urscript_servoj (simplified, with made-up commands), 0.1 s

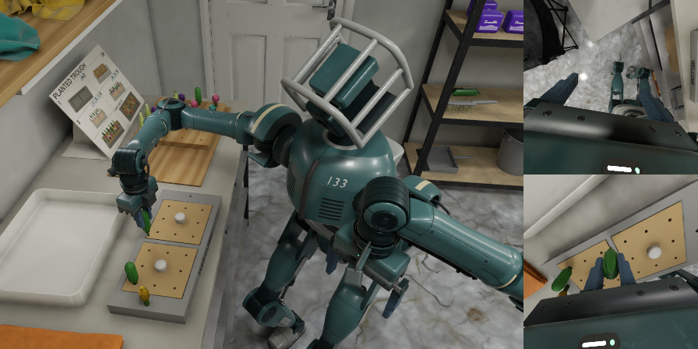R joints 83 67 -74 108 -89 101 -73, 424 -332 136, -1 -1 -100, -92 -40 1, 24. L joints 138 59 -95 111 -52 114 -120, 320 260 352, 0 0 -100, 0 -100 0, 110. Torso joints 363. Base. Camera 727 416 960, -54 -53 -66, -71 70 2
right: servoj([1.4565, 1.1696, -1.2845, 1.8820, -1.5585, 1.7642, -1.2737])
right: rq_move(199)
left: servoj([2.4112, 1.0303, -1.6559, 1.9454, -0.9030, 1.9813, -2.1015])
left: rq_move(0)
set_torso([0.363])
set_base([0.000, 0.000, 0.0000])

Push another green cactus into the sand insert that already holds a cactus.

right: servoj([1.4501, 1.0829, -1.2923, 1.8358, -1.5864, 1.7529, -1.2531])
right: rq_move(255)
left: servoj([2.4118, 1.0304, -1.6555, 1.9460, -0.9016, 1.9812, -2.1004])
set_base([0.000, 0.000, -0.0001])
